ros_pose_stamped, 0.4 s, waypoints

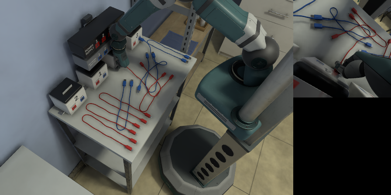R 570 284 36, 62 17 -77, -75 -18 -64, 0, tips 44 63 108, 21 52 122, 5 40 64. Base. Camera -109 656 841, 42 -38 -82, -61 -79 5
pose: {position: {x: 0.5700, y: 0.2837, z: 0.0359}, orientation: {x: -0.742, y: 0.577, z: -0.203, w: 0.273}}
gripper: {position: 0.0000}
thumb: {thumb_x: 0.0445, thumb_y: 0.0625, thumb_z: 0.1082}
index: {index_x: 0.0208, index_y: 0.0524, index_z: 0.1219}
middle: {middle_x: 0.0054, middle_y: 0.0401, middle_z: 0.0640}
base: {forward: 0.0000, left: 0.0000, turn_left: 0.000}

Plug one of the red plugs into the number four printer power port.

pose: {position: {x: 0.5782, y: 0.2868, z: 0.0344}, orientation: {x: -0.745, y: 0.571, z: -0.201, w: 0.280}}
thumb: {thumb_x: 0.0241, thumb_y: 0.0606, thumb_z: 0.1133}
index: {index_x: 0.0204, index_y: 0.0444, index_z: 0.1198}
middle: {middle_x: 0.0054, middle_y: 0.0403, middle_z: 0.0644}
base: {forward: 0.0002, left: 0.0000, turn_left: 0.000}
